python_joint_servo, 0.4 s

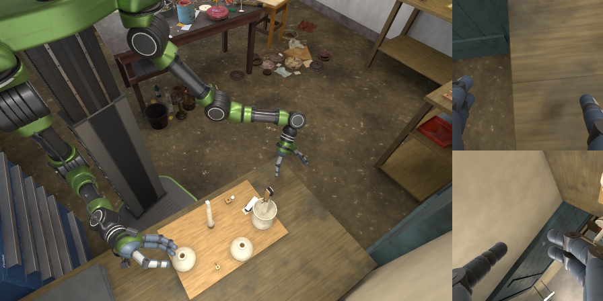R joints 7 -18 124 -68 5 -63, 566 -196 1125, 88 44 -18, -44 59 -68, 50, tips 0 -34 146, 12 33 147, -12 33 147. L joints 35 30 58 38 -106 20, 619 457 874, 49 -12 -86, -44 -89 -13, 126, tips 0 75 145, 12 -74 147, -12 -74 147. Torso joints 690. Base. Camera 826 -237 1890, -40 45 -80, 76 65 -1
right.servo_j([0.128, -0.317, 2.157, -1.179, 0.086, -1.094])
right.gripper.move(0.050)
right.move_thumb(0.000, -0.034, 0.146)
right.move_index(0.012, 0.033, 0.147)
right.move_middle(-0.012, 0.033, 0.147)
left.servo_j([0.617, 0.527, 1.008, 0.670, -1.854, 0.357])
left.gripper.move(0.126)
left.move_thumb(0.000, 0.075, 0.145)
left.move_index(0.012, -0.074, 0.147)
left.move_middle(-0.012, -0.074, 0.147)
torso.move(0.690)
base.move(0.000, 0.000, 0.000)

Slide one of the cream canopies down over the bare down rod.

right.servo_j([-0.022, -0.307, 2.113, -0.957, -0.418, -1.359])
right.move_thumb(0.000, -0.034, 0.145)
right.move_index(0.012, 0.032, 0.147)
right.move_middle(-0.012, 0.032, 0.147)
